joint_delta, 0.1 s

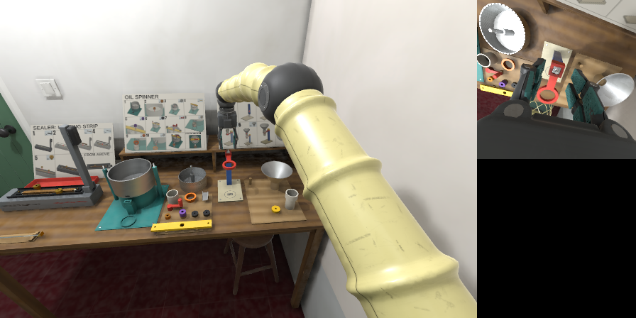R joints 121 -14 12 46 -3 -74 13, 966 61 241, 0 0 -100, 11 -99 0, 50. Torso joints 600. Camera 140 1 665, 85 1 -52, 1 -100 0

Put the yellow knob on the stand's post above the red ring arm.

R522504498542501520462500 T502
